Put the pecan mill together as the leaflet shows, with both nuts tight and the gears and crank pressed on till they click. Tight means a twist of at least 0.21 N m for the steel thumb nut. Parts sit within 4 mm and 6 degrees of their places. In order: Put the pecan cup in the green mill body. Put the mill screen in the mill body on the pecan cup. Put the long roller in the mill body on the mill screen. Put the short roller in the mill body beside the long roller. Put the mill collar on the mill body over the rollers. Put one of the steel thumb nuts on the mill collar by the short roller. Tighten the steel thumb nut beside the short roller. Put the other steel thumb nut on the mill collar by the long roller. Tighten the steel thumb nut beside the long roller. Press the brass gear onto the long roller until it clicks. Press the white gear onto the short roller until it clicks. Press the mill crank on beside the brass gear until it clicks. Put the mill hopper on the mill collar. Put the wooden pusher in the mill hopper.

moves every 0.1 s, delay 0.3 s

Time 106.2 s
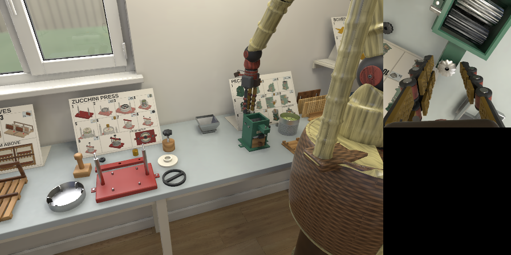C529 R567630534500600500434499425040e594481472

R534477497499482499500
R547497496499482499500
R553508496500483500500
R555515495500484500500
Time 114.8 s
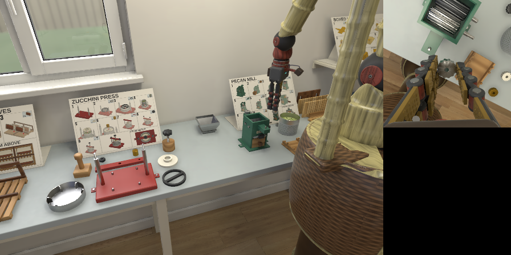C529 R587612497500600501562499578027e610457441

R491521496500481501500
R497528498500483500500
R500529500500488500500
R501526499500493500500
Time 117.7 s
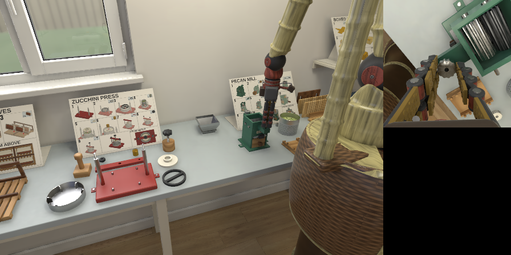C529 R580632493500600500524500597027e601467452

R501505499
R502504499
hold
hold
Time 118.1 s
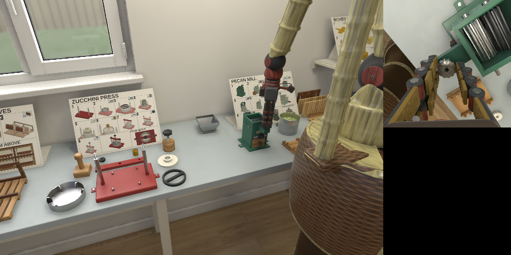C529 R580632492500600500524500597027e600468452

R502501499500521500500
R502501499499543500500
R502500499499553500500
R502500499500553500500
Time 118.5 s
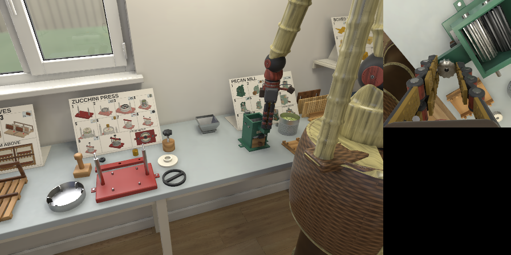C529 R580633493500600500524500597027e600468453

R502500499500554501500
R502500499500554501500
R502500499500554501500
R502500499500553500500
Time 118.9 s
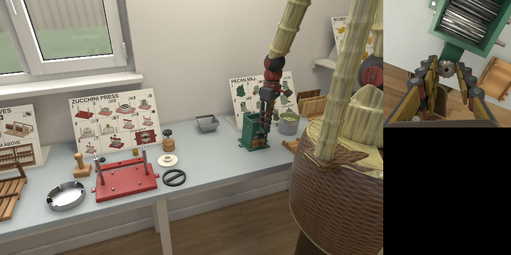C529 R580633493500600500578500562027e600468453

R502500499500554500500
R502500499500554501500
R502500500500554501500
R502500500500554500500
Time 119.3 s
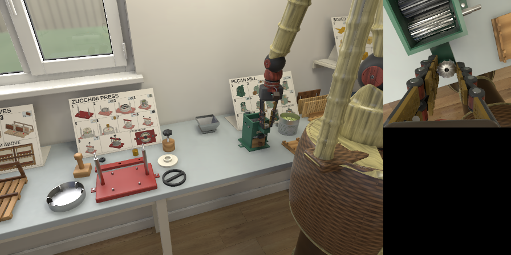C529 R580633492500600500600500491027e600468453

R502500499501554500500
R502500499501553500500
R503500499500553500500
R503500500500554500500
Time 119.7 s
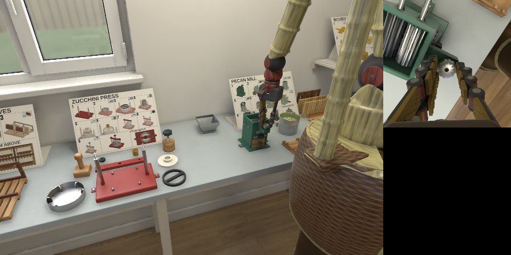C529 R580633492500600499566500425027e600468453

R503500499500554500500
R503500499500554500500
R503500499500554500500
R503500499500550500510
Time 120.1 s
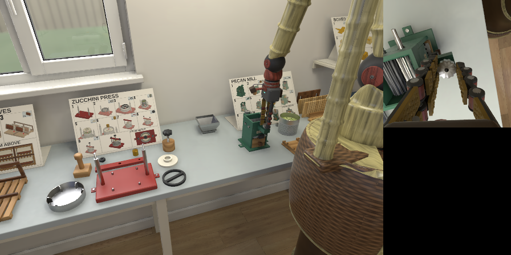C529 R580633492500600500497500400027e600468453

R503500499500533500500
hold
hold
hold
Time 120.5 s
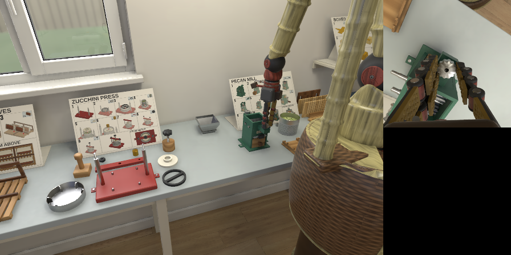C529 R580633492500600500430500429027e600468453

hold
hold
hold
R500498499500497500500
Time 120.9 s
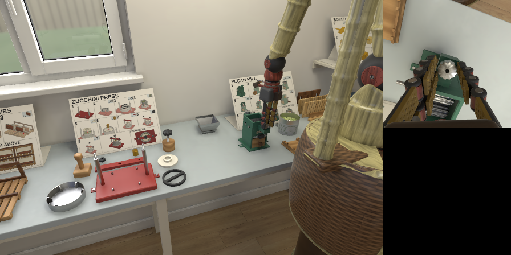C529 R580633492500600500422500437034e600468453

R501498499500477500500
R501499499500456500500
R502499499501444500500
R502498500501442500500
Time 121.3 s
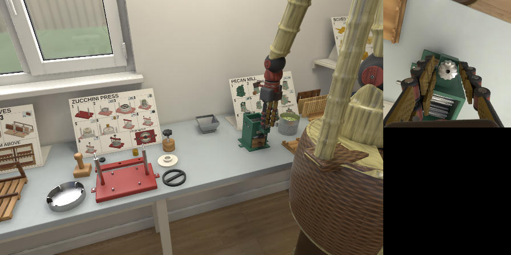C529 R580633492500600500423500436037e600468453

R501498499500442500500
R501498499500442499500
R501499499500442499500
R501499500500442500500
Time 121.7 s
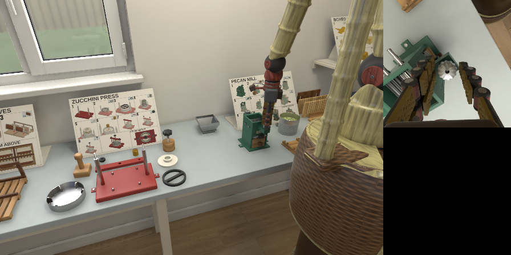C529 R581633492500600500483500401037e600468453

R501499499500442500500
R502498499500442500500
R502498499500442500500
R501498500500442500500
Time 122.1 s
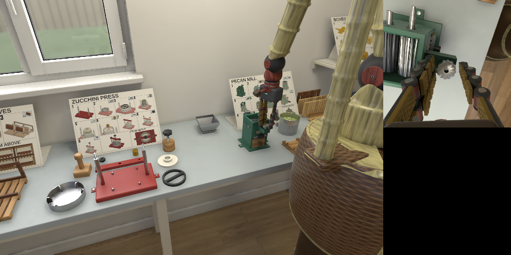C529 R580634492500600500561500421037e600468453

R501499499500442500500
R501499499500442499500
R501499499501442499500
R501498499501442500500
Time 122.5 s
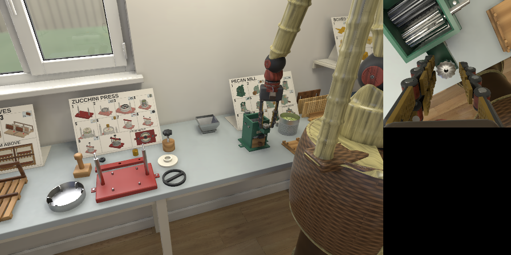C529 R580633493500600500600500492037e600468453

R501498499500442500500
R501498499500442500500
R501499499500442500500
R501499499500442500500
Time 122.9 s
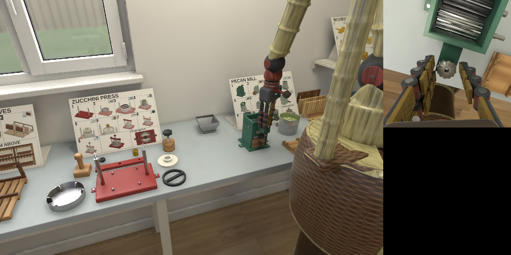C529 R580634492500600500573500568037e600468453

R501499499500442499500
R502498499501442500500
R502498499501442500500
R502498499500442500500
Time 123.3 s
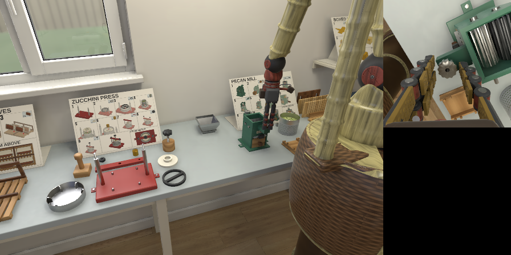C529 R580633492500600500499500600037e600468453

R501499499500442499500
R501499500500442500500
R501499499500442500500
R501498499500446500500
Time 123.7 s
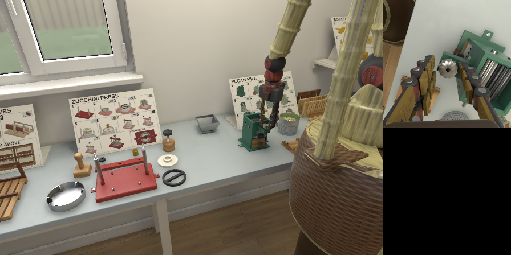C529 R580633492500600500425500566037e600468453

R501498499501465500500
R501498499501486500500
hold
hold
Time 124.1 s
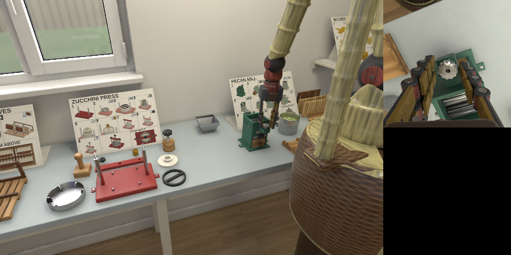C529 R580634492500600499400500491037e600468453

R500498500
R499497500500500500479
hold
hold
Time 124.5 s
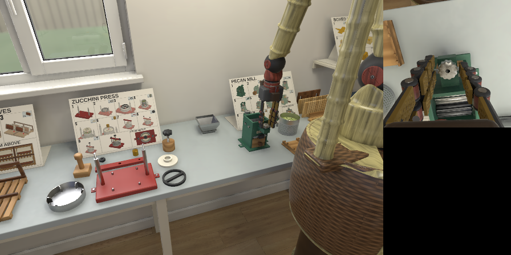C529 R580633492500600500402500479037e600468453

hold
hold
hold
hold
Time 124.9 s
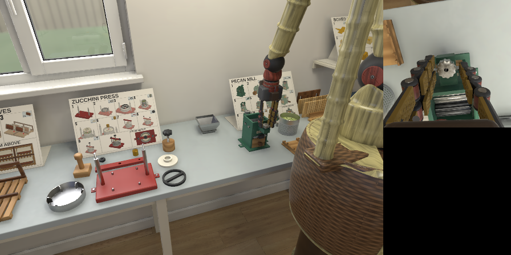C529 R580633493500600500402501479037e599468453

hold
hold
hold
R500499499500504501500
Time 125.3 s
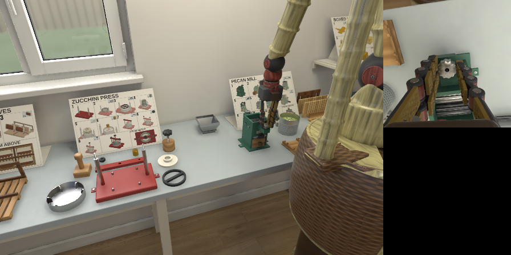C529 R580633493501600500402501479027e599468453

R500499499500523501500
R500499499500544501500
R500499499500555501500
R500499499500558501500
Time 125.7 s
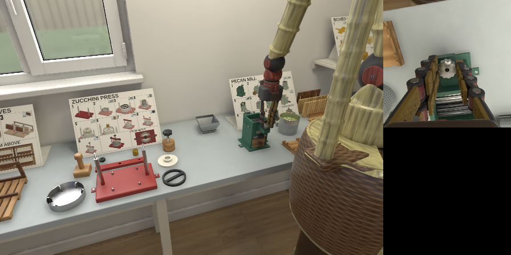C529 R580633493500600500401500484027e599468453

R500499499500559501500
R500499499500559501500
R500499499500559502500
R500499499501558502500
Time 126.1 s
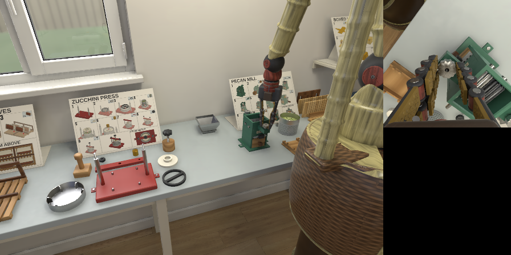C529 R580633493501600500418501557027e599468453

R500499499501558501500
R500498500500559501500
R500498500500559501500
R500498500501558501500
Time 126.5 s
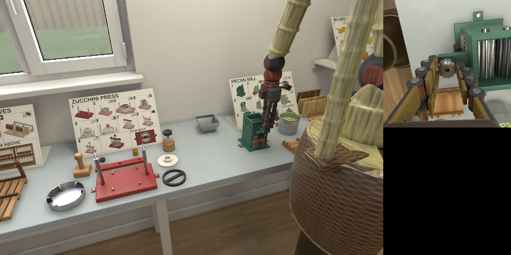C529 R580633493501600500486500599027e599468453

R501498500501558501500
R501498500500559501500
R501498500500559501500
R501498499501558501500
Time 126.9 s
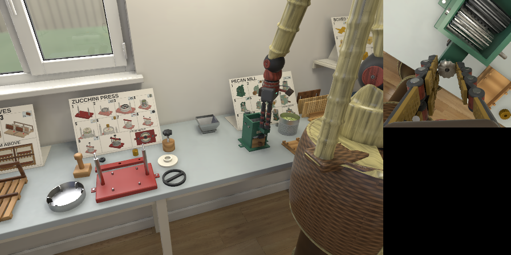C529 R580633492501600500564500577027e599468453

R501498499501558501500
R501498499500558501500
R501498499500558501500
R501498499500558501500
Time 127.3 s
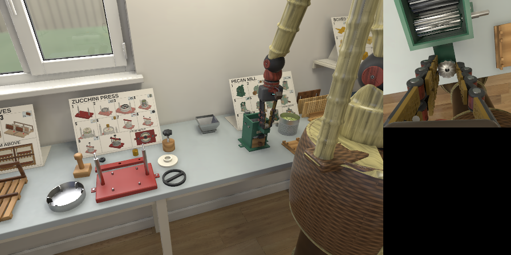C529 R580633492500600500600500504027e599468453

R501498499500558501500
R501498499501558501500
R501498499501558501500
R501498499500558501500
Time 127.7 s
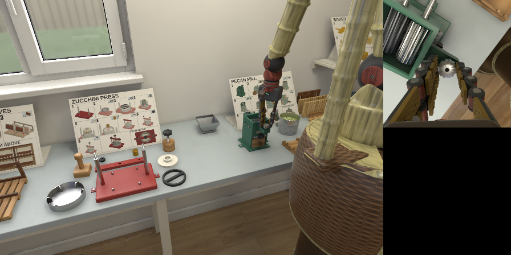C529 R580633493500600499571499429027e599468453

R501498499500558501500
R501498499500558500500
R501498499500558500500
R501498499500554501511
